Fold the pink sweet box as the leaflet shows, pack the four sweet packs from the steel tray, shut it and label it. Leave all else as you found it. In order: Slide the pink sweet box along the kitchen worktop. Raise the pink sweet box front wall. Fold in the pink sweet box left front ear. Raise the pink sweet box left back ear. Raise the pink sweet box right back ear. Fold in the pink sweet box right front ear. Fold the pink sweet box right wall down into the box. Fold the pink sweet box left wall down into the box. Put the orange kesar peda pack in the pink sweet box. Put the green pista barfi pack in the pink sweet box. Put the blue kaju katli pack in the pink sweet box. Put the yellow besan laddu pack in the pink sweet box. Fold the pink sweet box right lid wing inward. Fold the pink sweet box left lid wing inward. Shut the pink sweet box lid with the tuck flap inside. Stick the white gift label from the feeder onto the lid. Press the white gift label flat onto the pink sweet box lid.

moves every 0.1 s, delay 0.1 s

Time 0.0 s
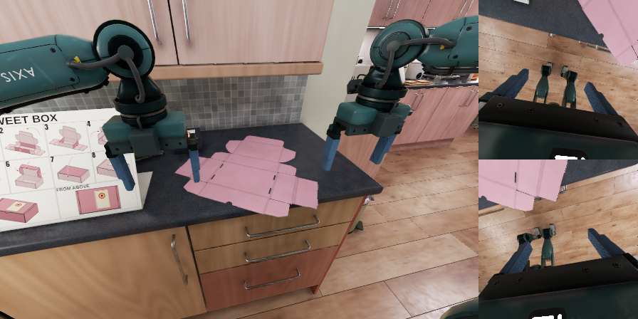C533 R561558331500600499598500519110e611499275 L465558317500600501598500520110e401517280

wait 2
R502499500500501500500
R504498500501502501500
R507497500502504502500
R509497499502506502500e507503490
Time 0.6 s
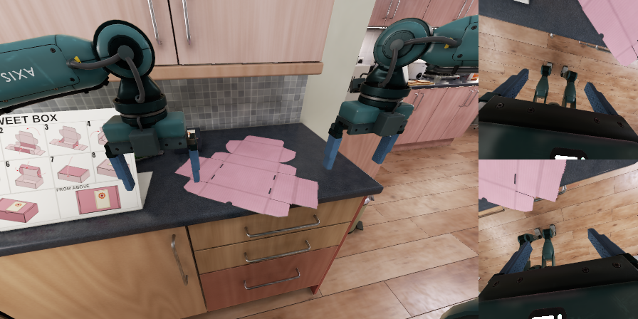C533 R563557331498600501599501515110e613500274 L465558317500600501598500520110e401517280

R511497499502508502500e508502488
R513496499503509503500e511505486
R514496498504510504500e513509484
R515496497504510505500e514511482
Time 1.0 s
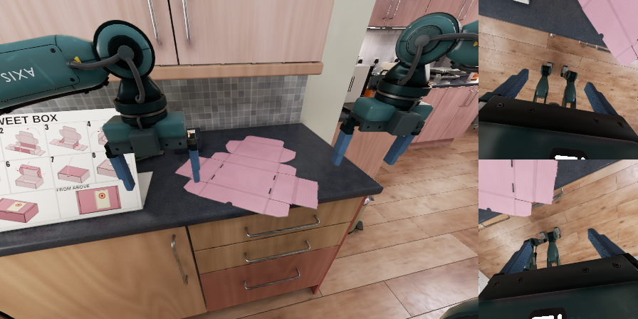C533 R568555330495600506600505503110e617503268 L465558317500600501598500520110e401517280

R514496497503511506500e514513482
R514497497503512507500e515516483
R512499497503512508500e516520483
R510501497503512509500e515522484
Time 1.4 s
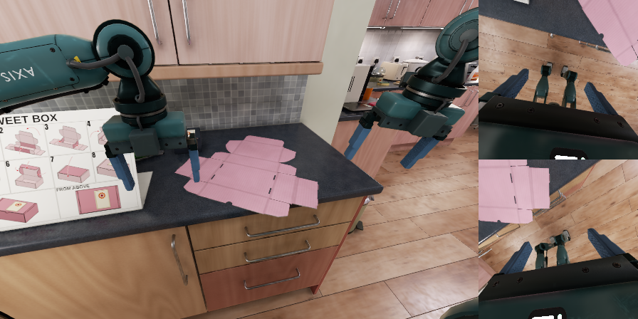C533 R574554329486598512598516487110e624510261 L465558317500600501598500520110e401517280

R506502498503512510500e514525486
R502502498503511511500e512527490
R498503499502509512500
R493503500502508512500
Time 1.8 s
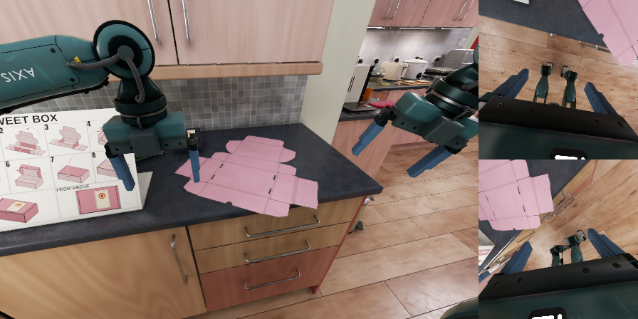C533 R575555328472594519591532473110e629522256 L465558317500600501598500520110e401517280

R489503501501507512500
R484501501501506512500e505529503
R478500502501504512500e502528510
R474498502501502511500e501528515
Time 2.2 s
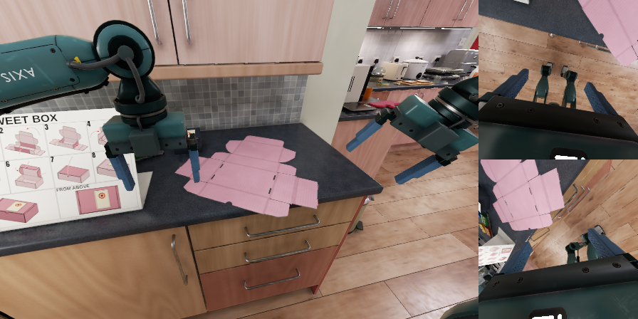C533 R566556329456587524580550465110e632534258 L464558317500600501598500520110e401517280

R471496502501501510500e498526519
R468494502501500509500e495522522 Le501499500
R466492501501498508500e494517525
R462489499501497508500e491512528
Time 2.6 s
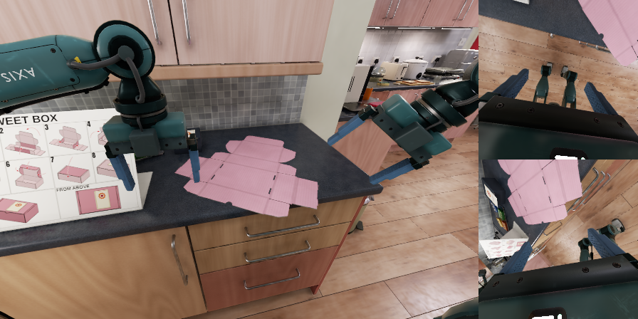C533 R553553329446580525573560467110e630544267 L465558317500600501598500520110e401517280

R462488497501497506500e491509526
R464488496502497504500e489506527
R466488494502496503500e489502525
R467488493502496503500e488496523
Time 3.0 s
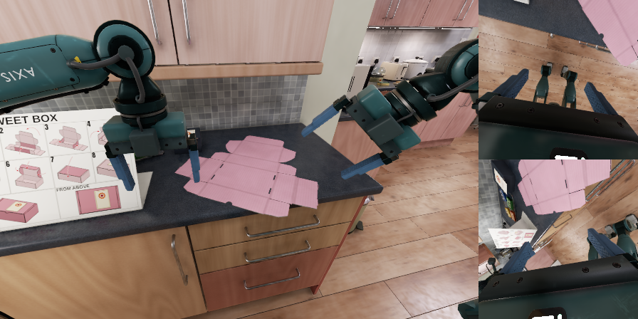C533 R537548327440576524571565472110e625546279 L465558317500600501598500520110e401517280

R469488492503496501500e488493522
R472489491503496500500e488492521
R475490491502496500500e489491519
R478491492502497500500e490489515 Le500500500
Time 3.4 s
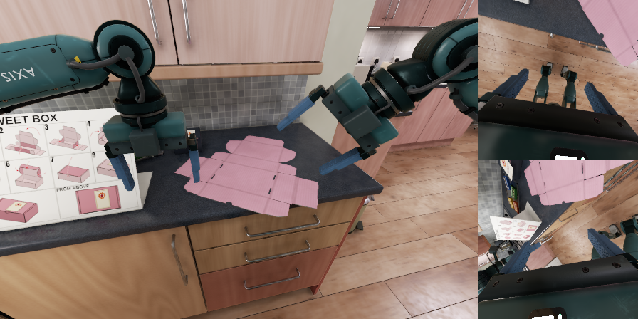C533 R527544324439576523572565478110e619543288 L465558317500600501598500520110e401517280

R481493492502498499500e490489513
R485494492502498499500e491490510
R487495493502498499500e493491508
R490496495502499499500e493492507
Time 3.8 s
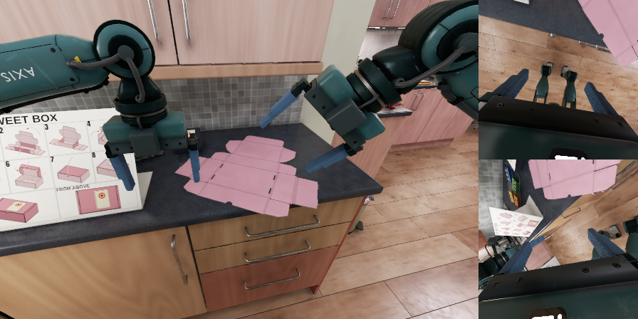C533 R519541320439576524574565482110e616539292 L464558317500600501598500520110e401517280

R492497496501499499500e496494505
hold
R498499499
hold
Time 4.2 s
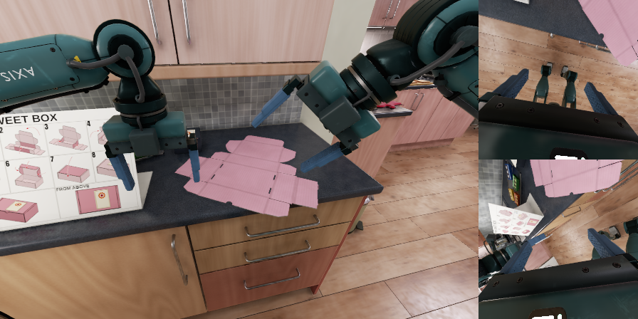C533 R518540320440576524575564483110e614537294 L465558317500600501598500520110e401517280

R500500500
R500500500501500500500
hold
R500500500 B501499500
B503495498
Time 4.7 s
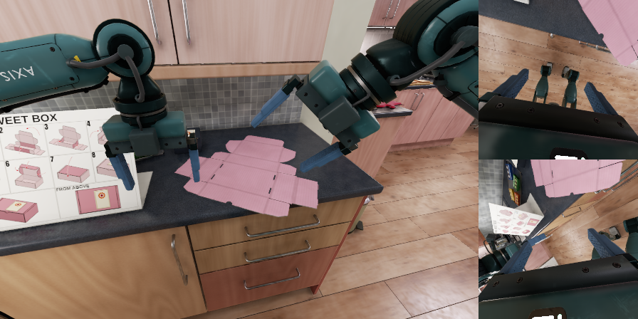C533 R518540320440576524575564484110e614537294 L465558317500600501598500520110e401517280

B505490496
B507484494
B510479493
B513475492
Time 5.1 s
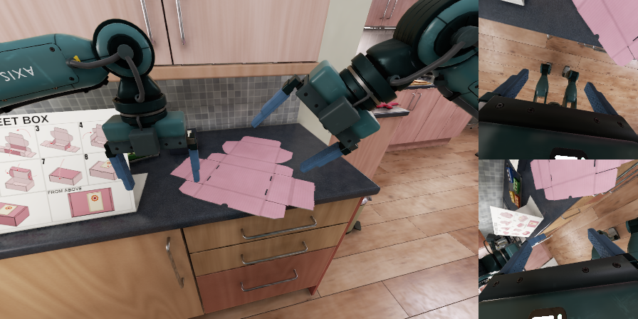C533 R518540320440576524575564484110e614537294 L465558317500600501598499520110e401517280

B515471491
B516468489
B517465488
B517464488
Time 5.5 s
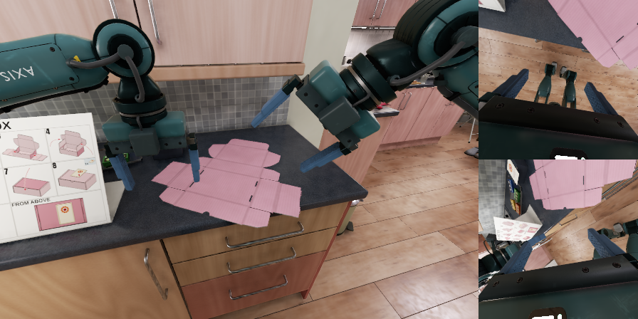C533 R518540320440576524575564484110e614537294 L465558317500600501598500520110e401517280

B518462487
B519462487
B519462487
B518463488
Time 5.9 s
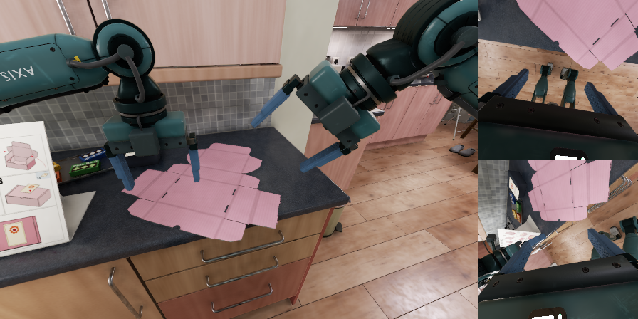C533 R518540320440576524575564484110e616537295 L464558317500600501598500520110e403517282

B516466488
B515468489
B514472490
B513475491
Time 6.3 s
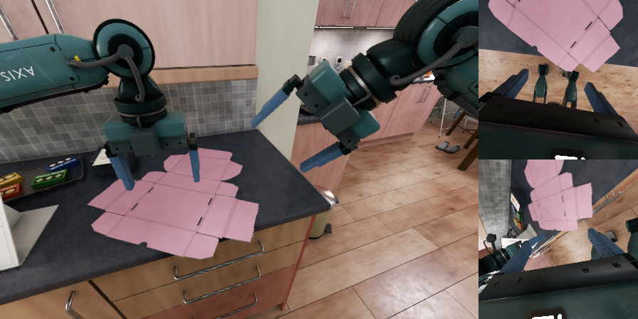C533 R518540320440576524575564484110e616537294 L465558317500600501598500520110e402517281

B511479493
B508484495
B505490497
B502495498
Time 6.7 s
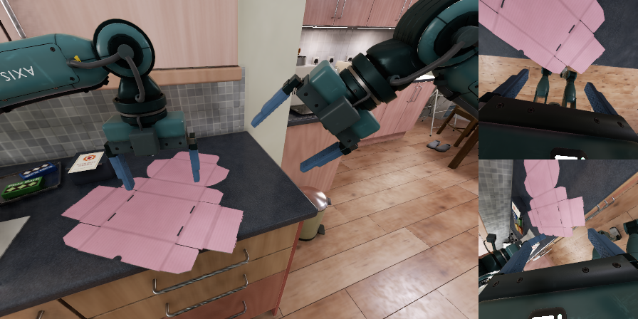C534 R518540320440576524575565483110e614537294 L464558317500600501598500520110e401517280

hold
hold
hold
hold
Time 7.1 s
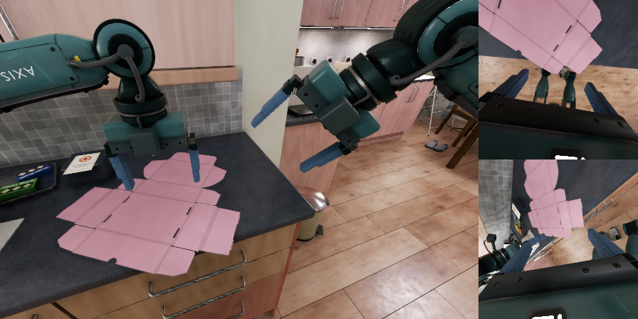C533 R518540320440576524575564484110e614537294 L465558317500600501598500520110e401517280

hold
R500501500 L500501500
R500505500e500505500 L500505500e500505500
R500513500e500514500 L500513500e500514500
R500522500e500521500 L500521500e500521500
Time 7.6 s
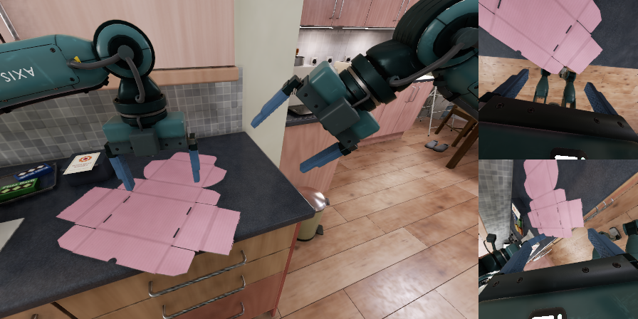C533 R518540320440576524575564484110e614537294 L465558317500600501598500520110e401517280

R500527500e501524499 L500527500e499524500
R500525500e501523499 L500526500e499523500
R500523500e501522499 L500523500e500522500
R500522500e500522500 L500521500e500522500
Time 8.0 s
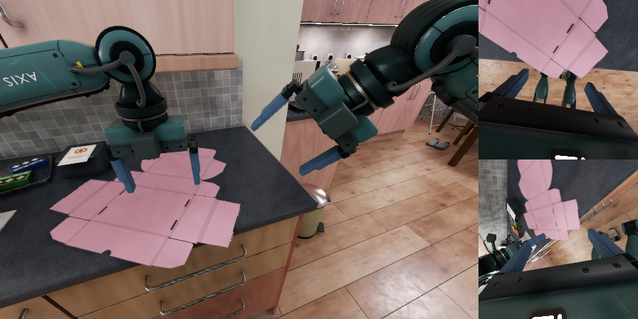C533 R518542319440576524575564484110e615539293 L465559317500600501598500520110e400519280

R500518500e499520501 L500518500e501521500
R500511500e498515502 L500512500e501515500
hold
R500500500
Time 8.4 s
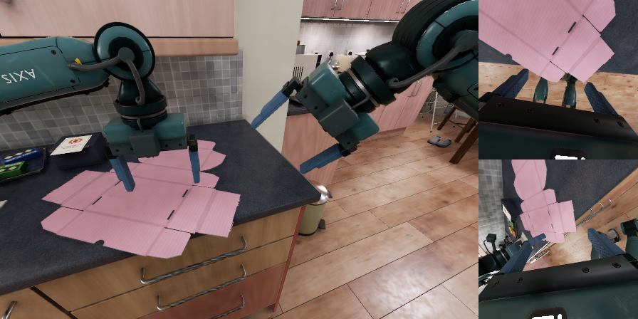C533 R518540319440576524575564483110e614537294 L464558317500600501598500520110e401517280

hold
hold
hold
R495503502500500500460 L496502500500497500494
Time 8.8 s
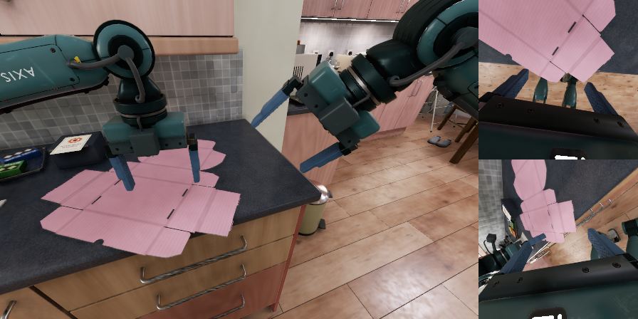C533 R518540320440576524575564484110e614537294 L464558317500600501598500520110e401517280

R488506504500500500460 L491504500500494500500
R478512507500500500460 L483507500500490500500
R469517509500500500460 L477510500499485500500
R463519511500500500460 L474511500499483500500
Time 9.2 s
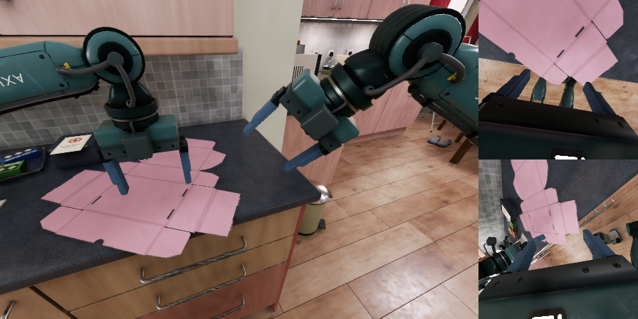C533 R509545322440576524575564484083e608538300 L458560317500600500594500534104e396519277

R461520513500500500460 L473512500500482501500
R460521513500500500460 L472512500500482501500
R460521512500500500460 L472512501499482500500
R460521512500500500460 L472511501499482500500
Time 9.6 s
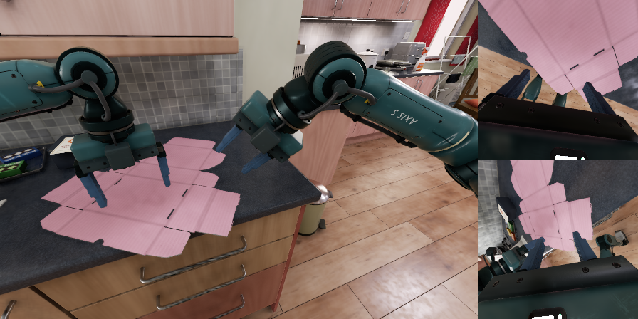C533 R490555328440577524575564483043e595540310 L445566317500600499580500560104e389522271

R461521513500500501460 L472511500500482501500
R461521513500500501462e468505514 L472512500500482501500
R460520513 L473512500500482500500e488503485
R460520513 L473512500499482500500e488503485
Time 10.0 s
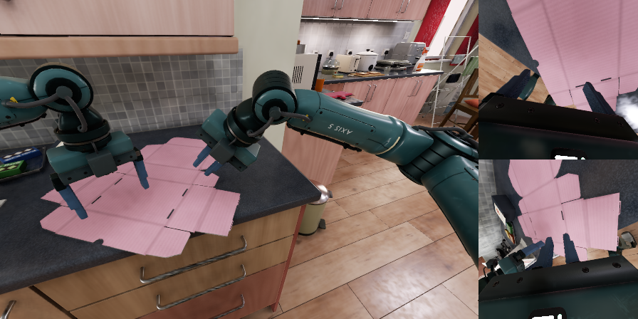C533 R473564333440576524575564483007e580543316 L433571317500600499561501579104e382525265

R461521512 L472511500499482501500
R461521512 L472512500500482501500
R461520513 L473512500500482501500
R462519512 L474511500500482500500
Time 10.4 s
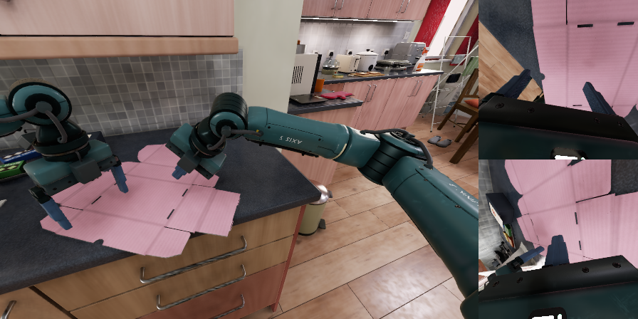C533 R458572338440576524575564484000e565546320 L423576317499600498541502591104e378528259

R466518511500501500500 L475510501500484500500
R475513509 L481508500499488500500
R484508506 L488506500499492501500
R493504503 L495502500500496501500
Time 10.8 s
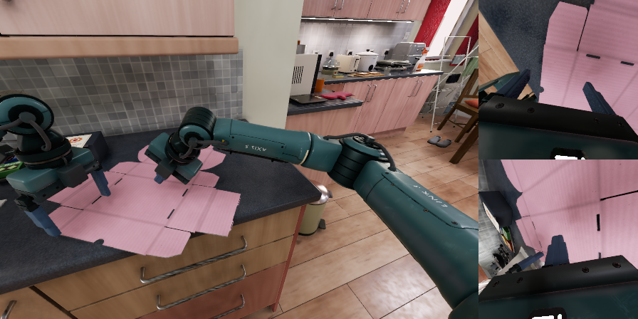C533 R447578341440576524575564483000e554549320 L415579317500600497523503597104e375530255

L498500500
hold
hold
R499507500 L499506500
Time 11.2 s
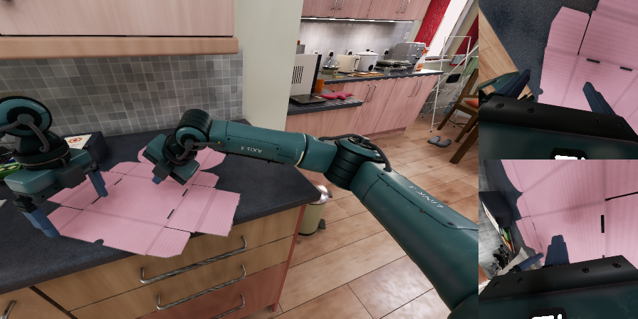C533 R446578342440576524575564483000e553549320 L414579317499600498522502598104e375530255

R499514499 L498512501
R498520499 L497517501
R498520500 L497517502
R499518500 L498514501
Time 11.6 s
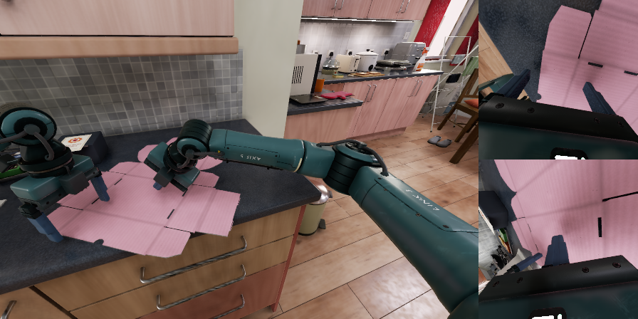C533 R446585341440576524575564483000e553553320 L413585317499600497522503598104e375532255

R500513500 L500511500
R501509500 L500509500
R501511500 L500508500
L500508499
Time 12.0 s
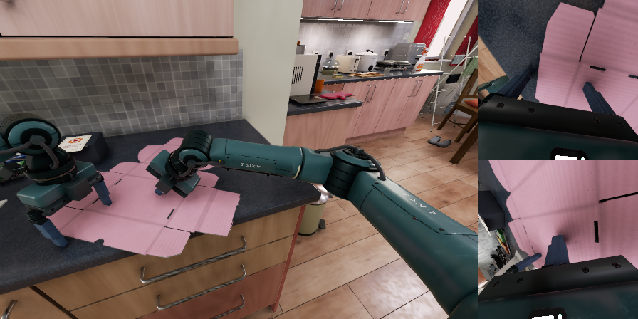C533 R445588342439575525574566484000e553555320 L412588318499600499522501598103e374534255

hold
hold
R506508500499499498500 L508508499497499500500
R513507501499498498500 L516508498497498500500
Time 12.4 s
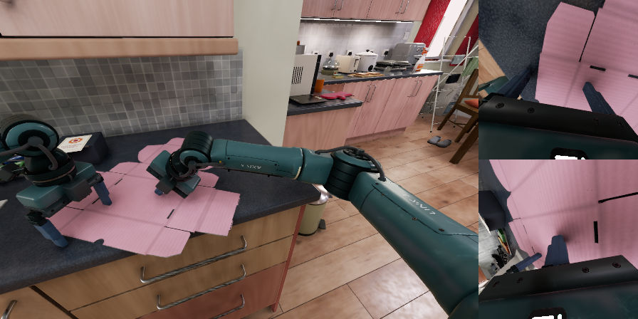C533 R446588342438575525574566484000e554555320 L413588318500600501521499598103e374534254

R523507501499496498500 L528508496496497500500e508495514
R530508502499495498500 L535507495496496500500e512495520
R533508503499495497500 L538507495496496500500
R534508504499494497500 L538508494496496500500
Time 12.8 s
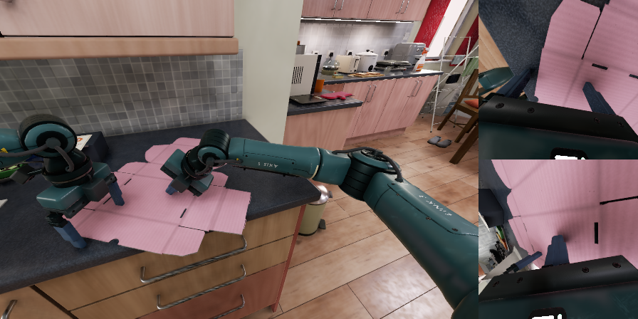C533 R458587342437575520575566490000e565555319 L427588317500600501513499599104e377532260

R534508504499494498500 L538508494496496500500
R535508503499495498500 L539507494496496500500
R535508503499495497500 L539507494496496500500
R534508503499494497500 L538507494496496500500
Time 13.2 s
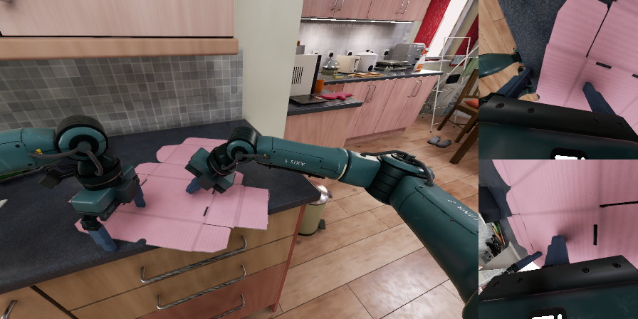C533 R469588343435575515575566495000e578556317 L441588316500600501506499600104e383530268

R534508503499494497500 L538507495496496500500
R534508503499495497500 L538507494496496500500e523496523
R534508503499495497500 L538507494496496500500
R533508503500495498500 L537507494496496500500
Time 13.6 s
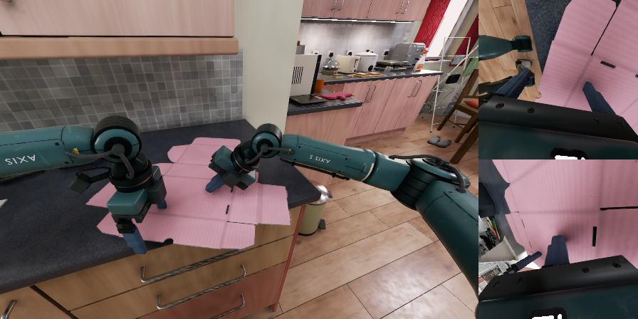C533 R484587344434575509575566502000e588556313 L458587314500600501497499600104e392528276

R528508503500496498500 L531507496496497500500
R521508502499497497500 L523507496496498499500
R512508501499498497500 L514508497
hold
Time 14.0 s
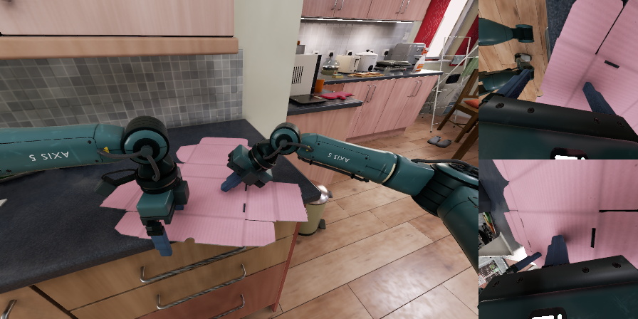C533 R490587344434575507575565504000e594556310 L465587313500600501493499600104e398527281

R503507501 L503507497496501500500
hold
hold
R504507495 L504507492
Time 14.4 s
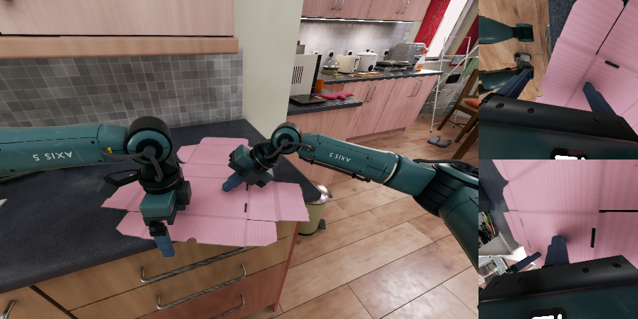C533 R490587344435575507576565505000e594556309 L465587313500600501493499600104e398527281

R506507490 L506507487
R507507486 L506507483
R506507485 L505507483
R504507489 L503507488
